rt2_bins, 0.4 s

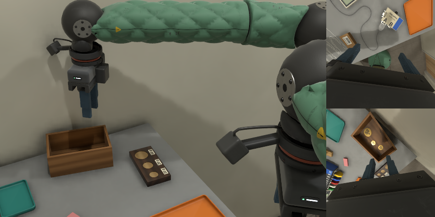R 1106 -217 150, 3 0 -100, 0 -100 0, 32. L 707 143 235, 0 0 -100, 0 -100 0, 110. Camera 803 497 619, 15 -84 -53, -98 -18 1

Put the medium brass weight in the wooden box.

1 128 128 128 128 128 128 181 128 128 128 128 128 128 0
